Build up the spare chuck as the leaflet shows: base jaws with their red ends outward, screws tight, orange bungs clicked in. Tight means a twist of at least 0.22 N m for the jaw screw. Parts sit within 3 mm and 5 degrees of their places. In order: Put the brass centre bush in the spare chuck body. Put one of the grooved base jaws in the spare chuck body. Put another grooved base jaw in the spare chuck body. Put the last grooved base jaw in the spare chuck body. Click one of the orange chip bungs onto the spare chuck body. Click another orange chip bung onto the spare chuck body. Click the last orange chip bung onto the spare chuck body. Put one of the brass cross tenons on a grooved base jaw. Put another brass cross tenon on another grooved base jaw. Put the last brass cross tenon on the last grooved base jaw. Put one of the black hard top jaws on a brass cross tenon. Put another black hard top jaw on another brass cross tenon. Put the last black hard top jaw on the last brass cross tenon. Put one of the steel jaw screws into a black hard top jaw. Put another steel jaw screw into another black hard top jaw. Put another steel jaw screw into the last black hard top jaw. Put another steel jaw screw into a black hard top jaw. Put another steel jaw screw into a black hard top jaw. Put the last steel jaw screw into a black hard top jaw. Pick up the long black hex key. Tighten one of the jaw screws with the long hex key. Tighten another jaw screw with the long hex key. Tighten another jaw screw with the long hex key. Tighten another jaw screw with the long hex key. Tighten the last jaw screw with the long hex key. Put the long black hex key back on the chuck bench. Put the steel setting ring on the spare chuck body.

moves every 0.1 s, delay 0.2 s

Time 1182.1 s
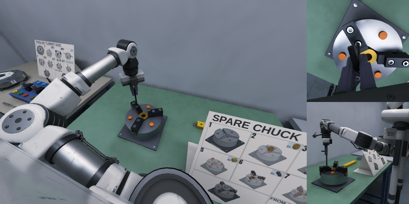C545 R475595355500600500595500532008e430557278

R501500500500540501500e499507503
R500500500500524500500
R500500500
hold
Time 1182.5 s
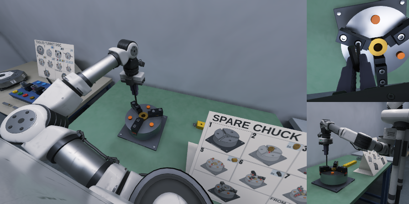C545 R476595355500600500595500468008e430558279

R500500500500500501500
hold
R500499500500497500500
R499497500500493500500
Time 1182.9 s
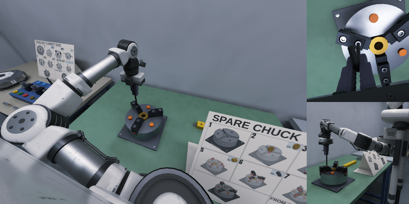C545 R476595355500600500594500465008e430559279

R499494500500487500500
R499492500500479501500
R499494500500463501500
R499497500500449500500
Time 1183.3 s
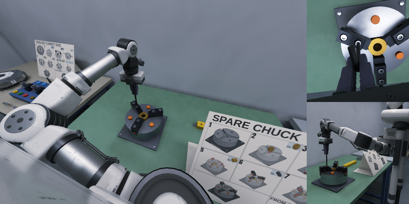C545 R476594355501600500598499478008e430557279

R498499500500441500500
R498500499500440500500e504480492
R498500499500439500500
R499499498501439500500e501492495
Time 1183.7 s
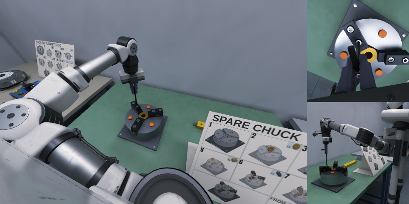C545 R475593355500600500587501549008e431552277

R499499498501439500500
R499500498500440499500e499501498
R500500498500440499500e499500498
R500500498500439500500e498503499
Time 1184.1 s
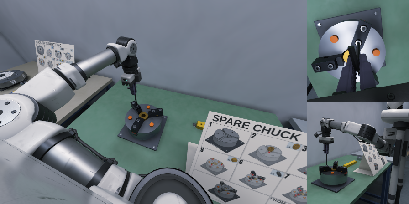C545 R475593354499600500520500598008e432546274

R501500498500439500500e500500500
R501500498500439500500e499502500
R501500499500439500500e500500500
R502500499500439500500e500501501
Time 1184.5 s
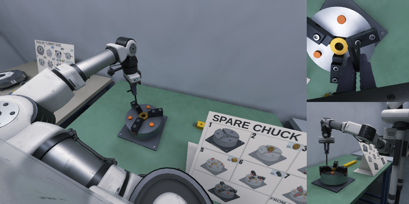C545 R475593353500600500438500579008e432547274

R502500499500439500500e500500500
R502499500500440500500e500501501
R502499500500440500500e501499501
R502500501500439500500e502497501
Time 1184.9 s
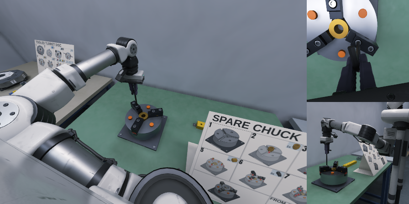C545 R476593353500600500400500503008e432547274

R502500501500439500500e501499501
R502500501500439500500e501499502
R501500502500439500500e501501503
R500500502500440500500e502498502
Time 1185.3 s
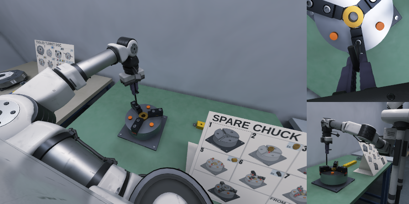C545 R476593353501600500432500426008e432546274

R500501502500446500500e500504503
R500501501500456500500
R500502501500474500500e500501501
R500503500500490500500
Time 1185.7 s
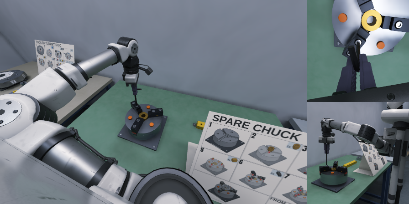C545 R477593354500600500506500400008e433547275

R501504500500498500500
R500504500
R500503500
hold
